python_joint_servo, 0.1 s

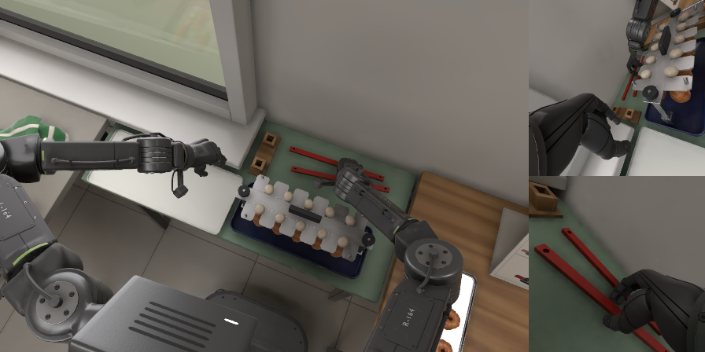R joints 70 20 -113 66 42 -36 73, 601 -95 774, -5 -1 -100, 99 15 -5, 25, tips 13 21 105, 20 58 106, 5 58 105, -8 34 56, -18 33 50. L joints 85 71 -109 127 51 -39 37, 436 203 946, 0 -1 -100, -82 58 0, 18, tips 12 -18 104, 13 -61 105, 6 -37 62, -8 -34 56, -18 -33 50. Torso joints 780. Base. Camera 160 -64 1839, 32 15 -93, 38 -92 -2
right.servo_j([1.215, 0.351, -1.976, 1.150, 0.734, -0.628, 1.270])
right.gripper.move(0.025)
right.move_thumb(0.013, 0.021, 0.105)
right.move_index(0.020, 0.058, 0.106)
right.move_middle(0.005, 0.058, 0.105)
right.move_ring(-0.008, 0.034, 0.056)
right.move_little(-0.018, 0.033, 0.050)
left.servo_j([1.488, 1.236, -1.909, 2.217, 0.895, -0.687, 0.646])
left.gripper.move(0.018)
left.move_thumb(0.012, -0.018, 0.104)
left.move_index(0.013, -0.061, 0.105)
left.move_middle(0.006, -0.037, 0.062)
left.move_ring(-0.008, -0.034, 0.056)
left.move_little(-0.018, -0.033, 0.050)
torso.move(0.780)
base.move(0.000, 0.000, 0.000)

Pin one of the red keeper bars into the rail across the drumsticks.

right.servo_j([1.209, 0.347, -1.974, 1.139, 0.728, -0.623, 1.273])
right.move_ring(-0.009, 0.034, 0.056)
left.servo_j([1.488, 1.235, -1.909, 2.216, 0.896, -0.687, 0.646])
left.move_thumb(0.012, -0.018, 0.105)
left.move_middle(0.006, -0.036, 0.061)
left.move_ring(-0.009, -0.034, 0.055)
